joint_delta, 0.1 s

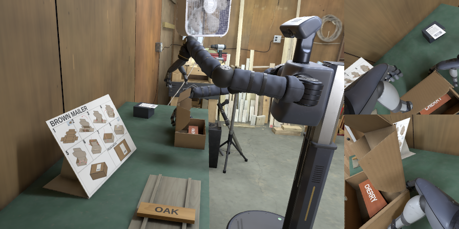R joints 59 37 -67 61 122 -61 -20, 590 -136 56, -44 55 -70, 79 62 -1, 96, tips 15 -12 123, 21 104 125, 4 107 125, -13 107 122, -28 105 102. L joints 94 4 -67 62 64 -99 53, 622 -17 303, -27 -1 -96, -96 -1 27, 70, tips 15 -5 125, 21 -89 126, 4 -89 125, -13 -90 122, -28 -91 108. Torso joints 694. Base. Camera 417 1315 579, 16 -94 -31, -98 -19 6

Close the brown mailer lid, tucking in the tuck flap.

R500501500502500501501500t500500500i500501499m500500500r500500500l499499501 L505442500358515497455501t500501500i500500500m500500501r500501500l500500500 B500500500
